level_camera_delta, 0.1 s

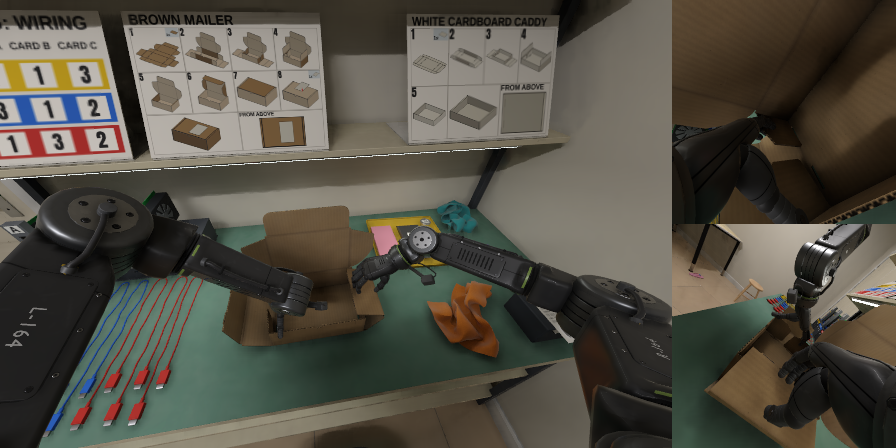R 87 531 350, -19 98 -2, -97 -19 -12, 38, tips 13 14 104, 18 64 106, 3 65 105, -11 65 102, -23 67 92. L -158 568 297, -31 92 -23, 32 -13 -94, 81, tips 12 30 90, 20 -109 91, 3 -110 92, -11 -110 89, -25 -104 72. Base. Head -8 40. Camera 630, 0 65 76, 100 0 0

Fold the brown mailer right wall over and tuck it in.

R516501502497502521510t500494500i500505500m500505500r500505500l500505500 L500503500500500501500t503499501i478507500m520505500r500500500l500499499 B500500500
